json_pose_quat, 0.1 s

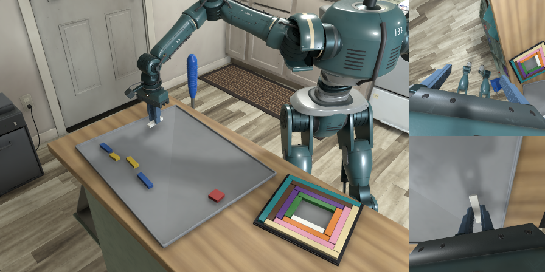R 11 -698 905, 0 0 -100, -71 -71 0, 16. L 496 79 1182, 0 0 -100, 0 -100 0, 110. Base. Camera 1083 -678 1602, -80 12 -59, 15 99 0
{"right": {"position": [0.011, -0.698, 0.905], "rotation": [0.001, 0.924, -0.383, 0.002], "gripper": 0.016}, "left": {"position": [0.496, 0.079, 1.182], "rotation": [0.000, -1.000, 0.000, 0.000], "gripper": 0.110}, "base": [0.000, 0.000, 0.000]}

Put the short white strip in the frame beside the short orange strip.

{"right": {"position": [0.042, -0.671, 0.919], "rotation": [-0.005, 0.924, -0.382, 0.000], "gripper": 0.010}, "left": {"position": [0.497, 0.079, 1.182]}}
